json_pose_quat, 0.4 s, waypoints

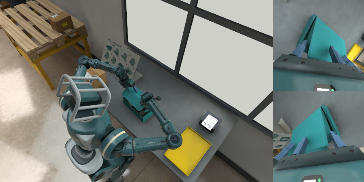R 437 -92 163, 30 26 -92, -36 -86 -36, 76. L 456 78 161, 25 -29 -92, 24 -91 35, 75. Base. Camera -117 -547 1234, 43 43 -79, 70 -71 -1
{"right": {"position": [0.437, -0.092, 0.163], "rotation": [0.162, -0.956, 0.209, -0.124], "gripper": 0.076}, "left": {"position": [0.456, 0.078, 0.161], "rotation": [0.164, 0.971, 0.141, 0.102], "gripper": 0.075}, "base": [0.000, 0.000, 0.000]}

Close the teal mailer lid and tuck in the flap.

{"right": {"position": [0.417, -0.092, 0.129], "rotation": [0.205, -0.959, 0.152, -0.124], "gripper": 0.075}, "left": {"position": [0.437, 0.080, 0.128], "rotation": [0.209, 0.969, 0.088, 0.100]}}
